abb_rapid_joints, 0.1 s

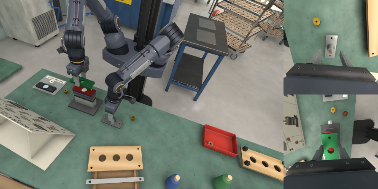R joints -9 39 5 84 -25 64 -65, 525 -143 986, 0 0 -100, -100 0 0, 48. L joints -8 60 11 71 -34 60 -56, 575 64 880, 0 0 -100, 100 -1 0, 62. Torso joints 535. Base. Camera 1032 253 1576, -68 -10 -73, -30 94 16
T_ROB_R: MoveAbsJ [-8.9,38.5,4.7,84.3,-25.3,64.2,-65.0], vmax, fine, tool0;
T_ROB_R: g_MoveTo 47.6;
T_ROB_L: MoveAbsJ [-8.4,59.9,11.3,71.0,-34.3,59.6,-55.6], vmax, fine, tool0;
T_ROB_L: g_MoveTo 61.7;
Set_torso [535.2];
Set_base [0.0,0.0,0.0];

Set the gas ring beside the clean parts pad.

T_ROB_R: MoveAbsJ [-5.9,37.5,4.8,80.3,-24.6,67.8,-69.9], vmax, fine, tool0;
T_ROB_R: g_MoveTo 37.7;
T_ROB_L: MoveAbsJ [-12.0,57.6,12.3,69.8,-32.8,64.2,-53.8], vmax, fine, tool0;
